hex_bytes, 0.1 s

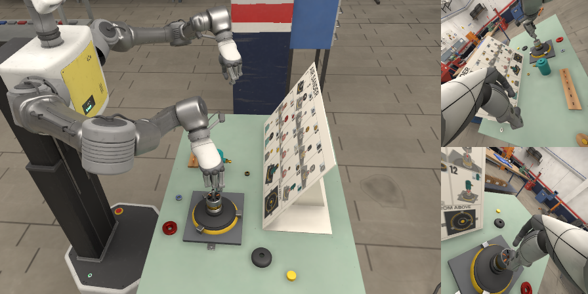R -47 763 693, 2 100 -8, 36 -8 -93, 4, tips 17 37 122, 18 65 124, 7 48 74, -11 43 68. L 3 676 1146, 0 100 0, -42 0 91, 14, tips 16 -29 122, 18 -72 124, 7 -47 80, -11 -43 72. Base. Camera 910, -3 66 75, 100 4 0

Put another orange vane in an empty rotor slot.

8167677AC7FF80C7AAF0180080080080080080080080080080080080D800800800800800800DD7800800800800800800800800800800800800800800800
